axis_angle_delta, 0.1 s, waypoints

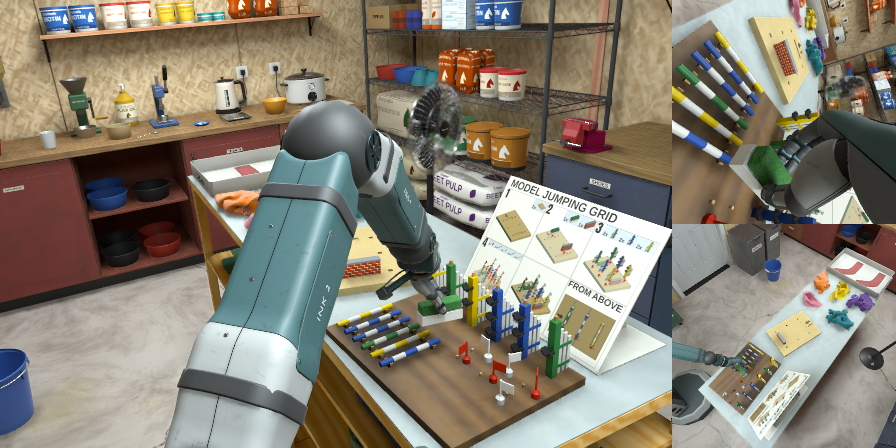R 502 -512 135, -13 -44 -89, 96 -29 0, 21, tips 15 27 124, 22 61 125, 4 64 125. Base. Camera -269 24 684, 85 -37 -37, -42 -90 -7

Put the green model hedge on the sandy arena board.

position: 0.1 0.0 -0.1; rotation: -0.23 0.01 0.97 0.8; gripper: 0.6; thumb: 0.1 1.5 -0.4; index: -0.1 -0.9 -0.3; middle: 0.0 -0.5 -0.2
base: 8.6 0.0 -0.1
